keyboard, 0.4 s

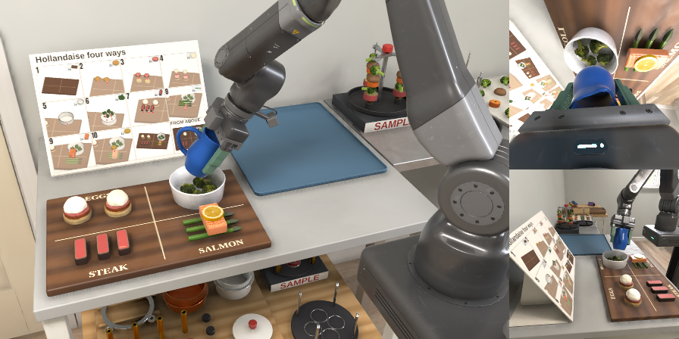R -96 559 896, -54 84 -1, 34 20 -92, 75. Base. Camera 696, 1 55 83, 100 -3 0

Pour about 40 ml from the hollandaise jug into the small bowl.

> a70 f15 w9 q2 j16 x10
